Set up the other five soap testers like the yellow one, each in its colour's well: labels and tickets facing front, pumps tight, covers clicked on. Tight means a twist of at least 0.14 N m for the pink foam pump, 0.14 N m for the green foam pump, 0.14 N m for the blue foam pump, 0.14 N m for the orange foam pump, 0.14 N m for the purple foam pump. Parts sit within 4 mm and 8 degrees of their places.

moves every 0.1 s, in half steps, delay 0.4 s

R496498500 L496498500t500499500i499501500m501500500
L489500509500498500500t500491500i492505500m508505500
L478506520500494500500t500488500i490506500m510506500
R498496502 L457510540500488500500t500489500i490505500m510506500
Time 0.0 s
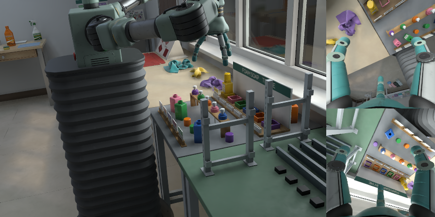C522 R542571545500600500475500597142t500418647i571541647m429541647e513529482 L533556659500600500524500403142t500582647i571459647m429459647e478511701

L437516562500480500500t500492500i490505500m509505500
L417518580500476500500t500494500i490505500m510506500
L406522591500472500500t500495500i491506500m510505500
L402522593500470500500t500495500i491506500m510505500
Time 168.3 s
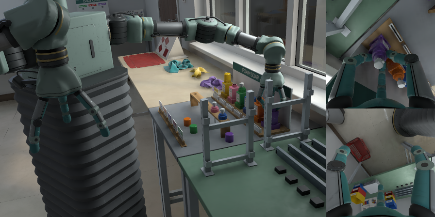C522 R441571408500600500565500576142t500418647i571541647m429541647e374530395 L598631559499600500400499492025t500522646i514480645m485496643e536551586

L482422504t500503500i504498500m496500500
L464418505t500505500i507502501m492492502
L438426507500494500500t500504501i507506502m493489503
L417440511500486500500t500503501i506507502m495489503
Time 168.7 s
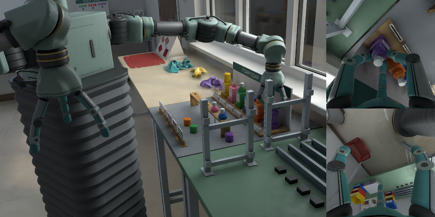C522 R441571408500600500565500576142t500418647i571541647m429541647e374531395 L599628558500600500400500493029t500524646i515477645m483499643e537550587

L401456515500474500500i504505501m497493502
L393470513500464500500m499496501
L389482514500456502500i501501500m499497501
L387492514500452502500i501501500
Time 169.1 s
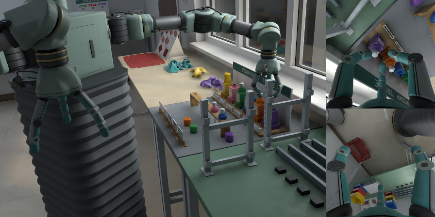C522 R441571408500600500565500576142t500418647i571541647m429541647e374530395 L592615559500600500400500492040t500529646i522481646m476492645e535542596

L387502514500450502500
L389510514500450500500
L389520514500450500500
L389530514498448500500
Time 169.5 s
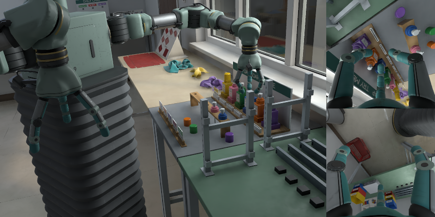C522 R441571408500600500565500576142t500418647i571541647m429541647e374530395 L574611562500600500404500471043t500530647i525484647m475486647e528540612

L389542514498448502500
L389554514498450502500
L389568514500452502500
L389578514500454500500
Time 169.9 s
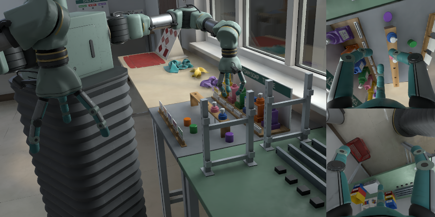C522 R441571408500600500565500576142t500418647i571541647m429541647e374530395 L555613564501600501417501444043t500530647i526485647m474485647e521541623

L393580513500464500500
L401574513498474500500
L421564511
L442552507
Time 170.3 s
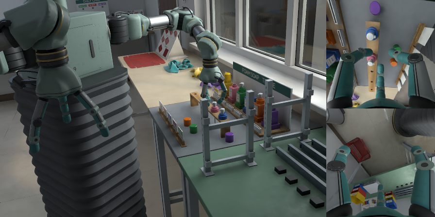C522 R441571408500600500565500576142t500418647i571541647m429541647e374530395 L536624566500600500438501422043t500530647i526485647m474485647e515543629

L466534505500498502500
L484518503
L496506500
hold
